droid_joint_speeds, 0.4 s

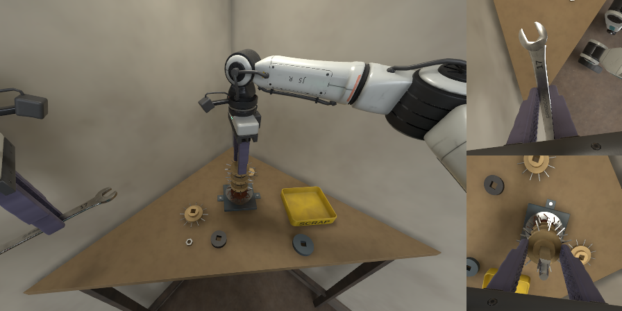R joints 102 19 -95 76 -78 91 -37, 525 -83 165, 0 0 -100, 100 5 0, 50. L joints 138 64 -120 120 114 -93 -1, 359 290 221, 0 0 -100, -80 -60 0, 17. Torso joints 326. Base. Camera 155 -12 506, 76 -11 -64, -14 -99 0

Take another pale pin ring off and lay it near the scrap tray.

[-0.01, 0.00, 0.00, 0.00, 0.00, -0.01, -0.01, 0.91, 0.00, 0.00, 0.00, 0.00, 0.00, 0.00, 0.00, 1.00, 0.000, 0.000, 0.000, 0.000]
